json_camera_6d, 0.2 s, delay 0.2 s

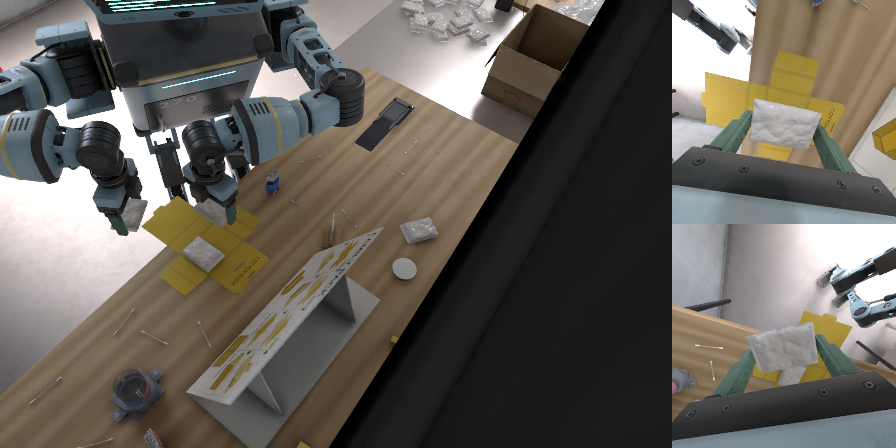R -450 -24 1092, -7 57 82, 7 -81 58, 83. L -272 -35 1132, -9 56 82, 82 51 -26, 83. Base. Camera 1048, 8 -57 -82
{"right": {"position": [-0.450, -0.024, 1.092], "rotation": [-0.995, -0.098, -0.021, 0.068, -0.814, 0.576], "gripper": 0.083}, "left": {"position": [-0.272, -0.035, 1.132], "rotation": [0.571, -0.649, 0.502, 0.816, 0.514, -0.263], "gripper": 0.083}, "base": [0.000, 0.000, 0.000]}

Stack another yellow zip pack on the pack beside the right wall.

{"right": {"position": [-0.450, -0.024, 1.091], "rotation": [-0.995, -0.099, -0.021, 0.069, -0.814, 0.576], "gripper": 0.080}, "left": {"position": [-0.279, -0.030, 1.128], "rotation": [0.570, -0.646, 0.508, 0.816, 0.514, -0.264], "gripper": 0.081}, "base": [0.000, 0.000, 0.000]}
